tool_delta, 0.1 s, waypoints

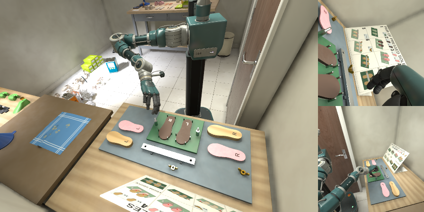R -97 509 499, -21 83 -52, 51 -36 -78, 60, tips 15 9 124, 24 84 125, 6 84 125, -10 40 66, -21 39 60. Base. Camera 647, -8 70 71, 99 12 0

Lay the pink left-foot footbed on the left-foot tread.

R471476509500500531501t500499500i500500500m500500500r500500500l500500500 B500500500
